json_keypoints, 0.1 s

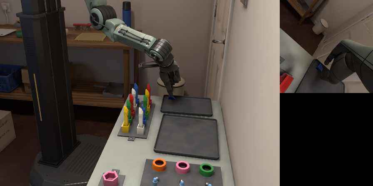R 585 -71 50, 25 4 -97, -16 99 0, 13, tips 19 33 149, 21 79 150, 8 52 90, -13 49 80. Base. Camera 864 -1290 617, -30 85 -42, 94 34 1
{"arm": {"points": [554.9, -76.4, 165.9, 587.8, -87.7, 49.9, 582.6, -54.9, 50.0], "thumb": [19.4, 33.3, 148.8], "index": [20.7, 78.8, 149.7], "middle": [8.0, 52.4, 90.0], "ring": [-13.4, 48.6, 80.1]}, "base": [0.0, 0.0, 0.000]}

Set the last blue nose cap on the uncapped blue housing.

{"arm": {"points": [555.2, -76.6, 165.0, 588.0, -87.8, 49.0, 582.8, -55.1, 49.1], "thumb": [19.5, 33.2, 148.8], "index": [20.6, 79.1, 149.7], "middle": [7.9, 52.4, 89.4], "ring": [-13.2, 48.6, 80.3]}}
